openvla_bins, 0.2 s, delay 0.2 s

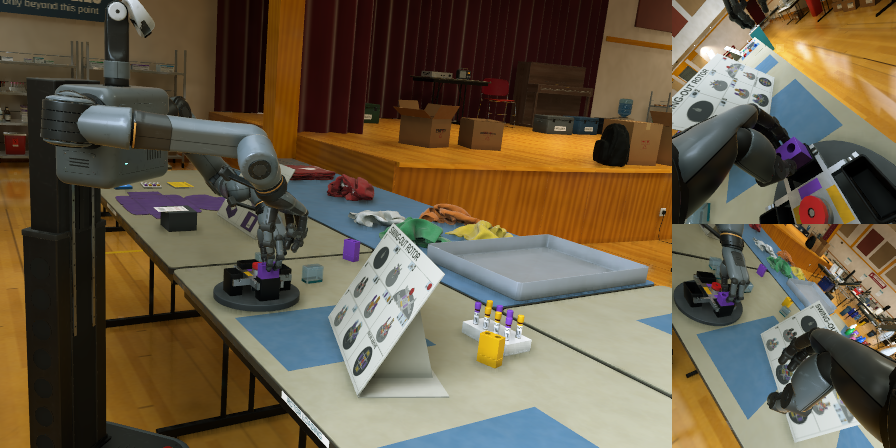R -116 48 1367, -8 97 23, 60 -13 79, 45, tips 17 16 123, 26 78 124, 6 78 124, -13 40 66. L -180 106 1721, -6 98 20, -50 -20 84, 22, tips 17 -29 123, 25 -67 125, 6 -67 124, -14 -42 57. Base. Camera 1425, 8 -97 -23

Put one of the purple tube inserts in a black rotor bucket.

128 128 128 128 128 128 120 128 128 128 128 128 128 128 128 128 128 128 128 128 133 129 128 128 128 19 128 128 128 128 128 128 128 128 128 128 128 128 128 128 128
